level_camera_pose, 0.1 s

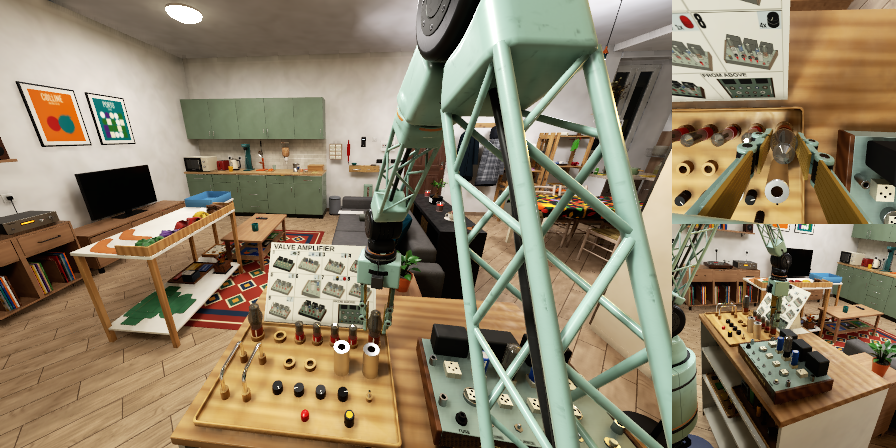R 125 561 611, -1 100 0, 97 0 -25, 45. Base. Head -17 20. Camera 1545, 0 34 94, 100 0 0
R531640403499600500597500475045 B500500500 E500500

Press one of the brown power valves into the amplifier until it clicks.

R532633403500600500597500475035
